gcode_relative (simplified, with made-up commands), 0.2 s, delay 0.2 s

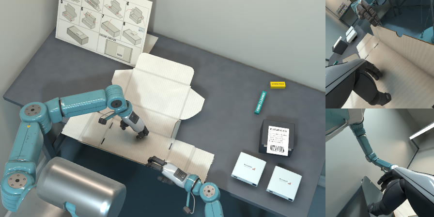R 442 -9 869, -1 76 -65, 9 65 75, 59, tips 15 10 124, 21 84 125, 4 84 125. L 556 167 826, 4 28 -96, -13 95 27, 50, tips 15 -15 124, 21 -79 125, 4 -80 125. Base. Camera -143 -414 2454, 44 28 -85, 51 -86 -1

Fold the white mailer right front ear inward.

T1 G91 G1 X15.9 Y-11.9 Z-5.6 A2.1 B1.0 C4.6 S59.6
T2 G91 G1 X0.0 Y0.0 Z0.0 A0.0 B0.0 C0.0 S57.6
